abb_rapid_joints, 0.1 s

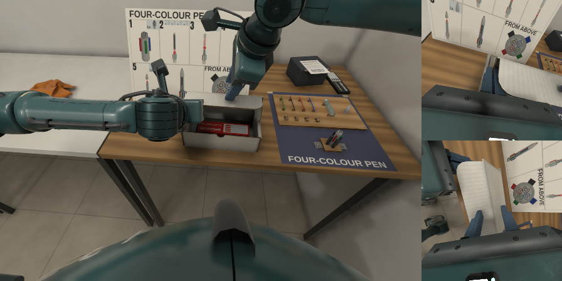R joints 108 26 -96 100 91 -69 -17, 497 -9 950, 33 26 -91, 94 0 34, 40. L joints 80 39 -90 128 23 -87 92, 498 102 885, 83 -3 -55, 0 -100 5, 2. Torso joints 275. Base. Camera 107 6 1201, 66 5 -75, 8 -100 0
T_ROB_R: MoveAbsJ [107.8,25.5,-95.8,99.8,91.3,-69.3,-16.7], vmax, fine, tool0;
T_ROB_R: g_MoveTo 39.9;
T_ROB_L: MoveAbsJ [79.6,38.7,-90.1,127.8,23.2,-87.5,92.3], vmax, fine, tool0;
T_ROB_L: g_MoveTo 2.1;
Set_torso [275.3];
Set_base [0.0,0.0,0.0];

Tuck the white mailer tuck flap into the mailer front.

T_ROB_R: MoveAbsJ [107.7,25.6,-96.0,99.9,91.1,-69.2,-16.5], vmax, fine, tool0;
T_ROB_R: g_MoveTo 40.0;
T_ROB_L: MoveAbsJ [79.6,39.0,-89.7,127.7,23.9,-87.1,92.4], vmax, fine, tool0;
T_ROB_L: g_MoveTo 20.1;
Set_base [0.2,0.1,0.0];
